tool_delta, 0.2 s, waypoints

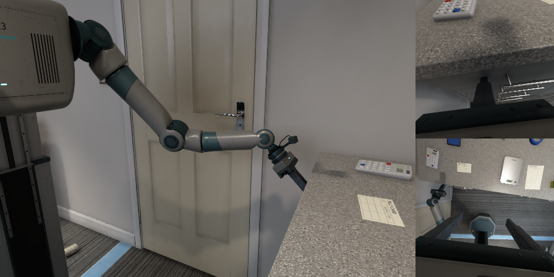R 52 -203 475, 0 100 0, -48 0 -88, 128. L 364 426 836, 62 71 -34, -48 0 -88, 0. Camera 465, 0 25 97, 100 1 0

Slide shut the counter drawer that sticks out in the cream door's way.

R500500500500500500500 L514500514500500500500
